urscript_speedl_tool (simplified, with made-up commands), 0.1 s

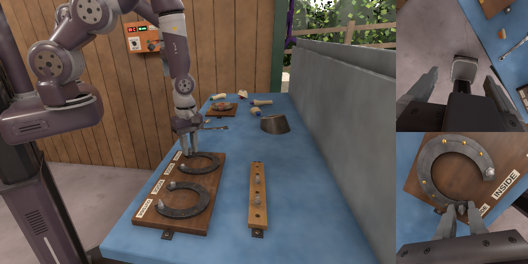R -55 343 633, -1 100 0, -86 -1 -51, 26. L -146 152 1069, 0 100 0, 52 0 -85, 94. Base. Camera 390, -3 40 91, 100 8 0

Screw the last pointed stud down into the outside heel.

right: speedl(in_tool([0.000, -0.004, 0.000, -0.03, 0.04, -1.03]), a=5)
right: rq_move(255)
left: speedl(in_tool([0.000, 0.000, 0.000, 0.00, 0.00, 0.00]), a=5)
left: rq_move(0)
set_base([0.000, 0.000, 0.00])
